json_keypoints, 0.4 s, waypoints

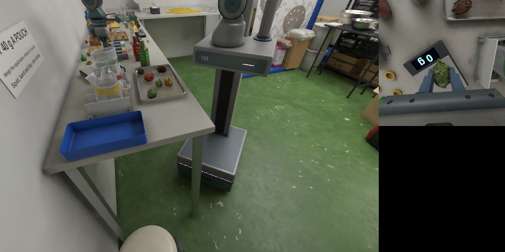R 270 -557 934, 0 0 -100, 71 70 -1, 31. Base. Camera 938 191 1236, -69 -30 -66, -40 92 0
{"arm": {"points": [270.6, -556.5, 1054.2, 251.7, -574.9, 934.4, 288.4, -538.9, 934.1]}, "base": [0.0, 0.0, 0.000]}

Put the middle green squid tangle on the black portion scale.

{"arm": {"points": [282.9, -617.4, 1039.0, 260.5, -628.7, 919.1, 303.8, -606.3, 918.8]}}
